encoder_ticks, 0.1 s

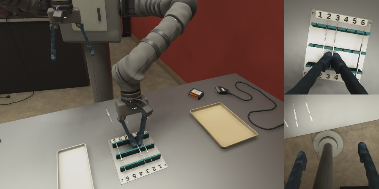R joints 110 19 -91 107 -105 109 -146, 416 0 1101, 0 0 -100, 31 -95 0, 124. L joints 101 32 -123 82 -111 70 -127, 661 240 886, 24 9 -97, 35 -94 0, 0. Camera 1075 240 1386, -81 3 -58, 3 100 2
3303,2265,1016,3266,851,3294,392,124,3195,2408,652,2984,783,2844,605,0

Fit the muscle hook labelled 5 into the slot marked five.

3303,2265,1016,3267,851,3294,392,124,3197,2409,652,2985,784,2846,604,0
